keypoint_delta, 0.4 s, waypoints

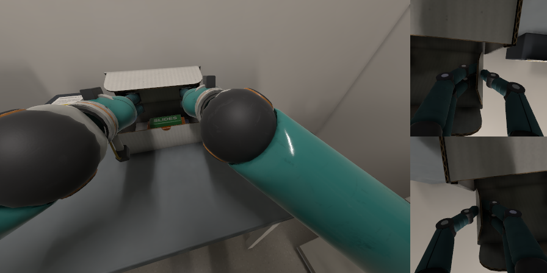R -17 152 327, -21 29 93, -98 -5 -20, 0, tips 0 -7 145, 12 9 147, -12 7 145. L -187 152 287, -25 29 92, -96 3 -27, 0, tips 0 11 144, 12 -6 146, -12 -4 145. Base. Head -14 42. Camera 1023, 0 67 74, 100 0 0

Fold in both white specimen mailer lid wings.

R508534492497474505497475504t500515493i500484492m500496498 L498534488495474506504475508t500488495i500513494m500507497 E500500
